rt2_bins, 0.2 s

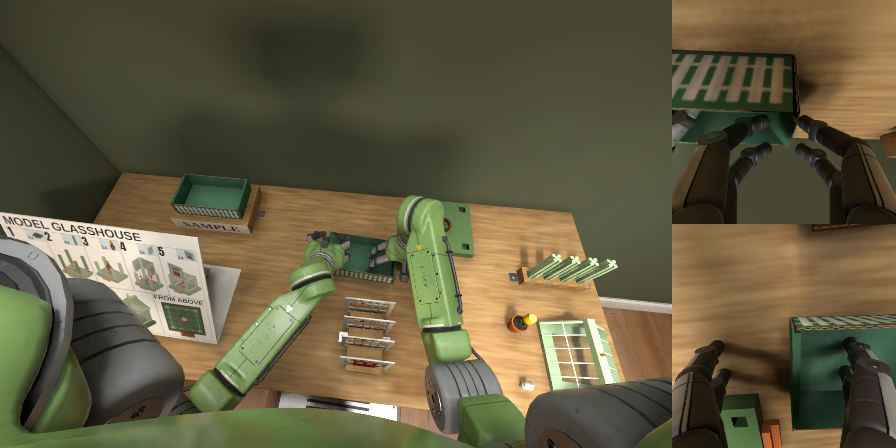R 429 -110 793, 1 1 -100, 3 100 1, 126, tips 19 -74 146, 18 74 147, -18 74 147, -18 -73 146. L 456 74 827, 71 -2 -70, 2 100 -1, 30, tips 18 22 147, 18 -24 147, -18 -22 147, -18 22 146. Base. Head 8 60. Camera 94 9 1560, 50 7 -87, 14 -99 0

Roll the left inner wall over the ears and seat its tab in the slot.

0 128 128 128 128 128 128 19 128 128 128 128 128 128 128 128 128 128 128 128 127 129 129 128 102 128 199 128 128 128 128 129 127 128 128 128 128 128 128 128 128 128 128 128
